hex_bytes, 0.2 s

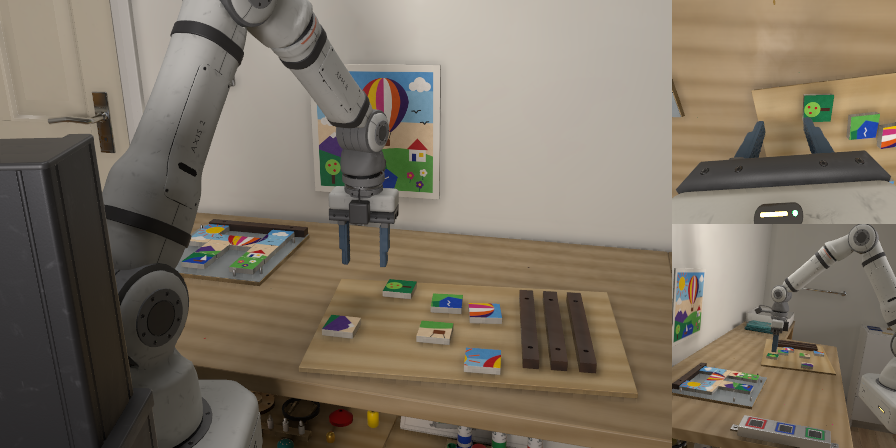R 30 490 1167, -1 100 0, 97 1 -24, 55. Base. Camera 561, -1 34 94, 100 4 0

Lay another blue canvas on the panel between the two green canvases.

770AB58207F97F67CE7EC800800800
